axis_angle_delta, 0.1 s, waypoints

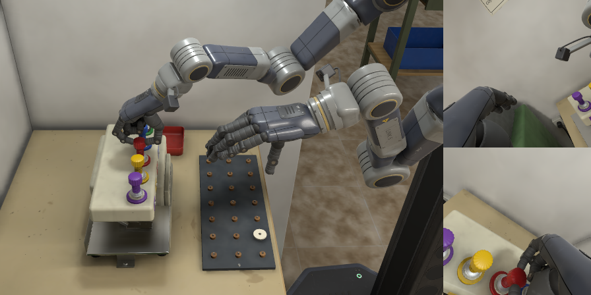R 644 -52 990, -1 0 -100, 98 -19 -1, 11, tips 17 28 106, 18 65 107, 6 43 67, -9 40 60, -21 39 54. L 467 191 1138, 47 0 -88, -88 -1 -47, 96, tips 15 12 123, 21 -106 124, 4 -106 125, -13 -107 122, -28 -104 102. Base. Camera 610 819 1661, -13 -78 -62, -99 14 4

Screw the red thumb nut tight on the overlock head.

right position: 0.0 0.1 0.0; rotation: -0.03 0.00 -1.00 15.8; gripper: 0.0; thumb: 0.1 0.4 -0.2; index: 0.1 -0.6 -0.2; middle: 0.0 0.0 -0.1; ring: 0.0 0.1 -0.2; little: 0.0 0.1 -0.1
left position: 0.0 0.0 0.0; rotation: -0.71 -0.40 0.58 0.2
base: -0.1 0.0 0.0
